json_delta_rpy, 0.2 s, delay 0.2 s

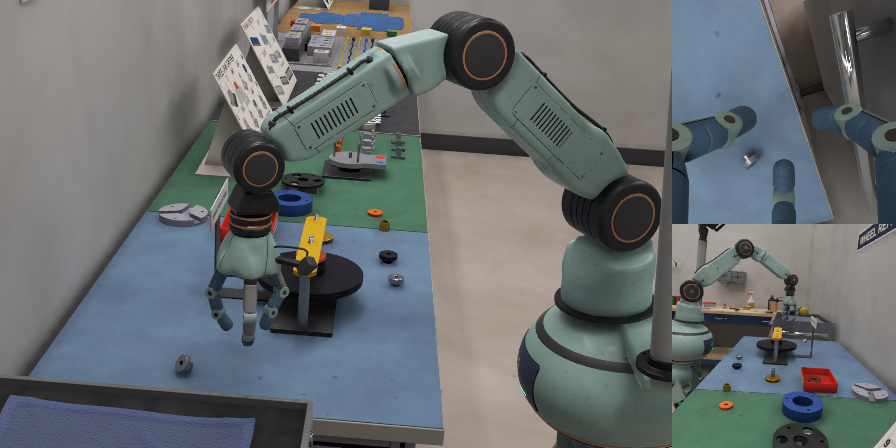R 530 236 1001, 0 0 -100, 74 67 1, 47, tips 0 -31 146, 27 16 146, -27 16 146. Base. Camera 350 1487 1648, 5 -93 -36, -100 -7 6

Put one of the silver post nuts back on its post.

{"arm": {"position": {"x": 15.1, "y": -10.4, "z": -7.0}, "rotation": {"roll": 0.0, "pitch": 0.1, "yaw": -19.9}}}
